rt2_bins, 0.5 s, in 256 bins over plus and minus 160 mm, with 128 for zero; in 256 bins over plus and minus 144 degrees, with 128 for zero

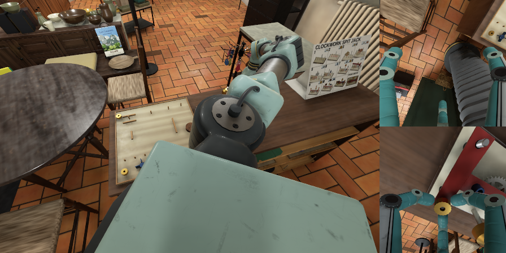R -25 -822 80, 0 0 -100, 80 60 0, 30, tips 0 -24 132, 20 12 132, -20 12 132. L 487 56 375, 0 0 -100, 0 -100 0, 142, tips 0 82 147, 71 -41 147, -71 -41 147. Base. Head -71 53. Camera 47 -74 659, 19 -57 -80, -95 -33 0

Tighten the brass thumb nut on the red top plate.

0 128 128 128 128 128 131 199 128 128 128 128 128 128 128 128 128 128 128 128 128 128 128 0 128 128 128 128 128 128 128 128 128 128 128 128 128 128
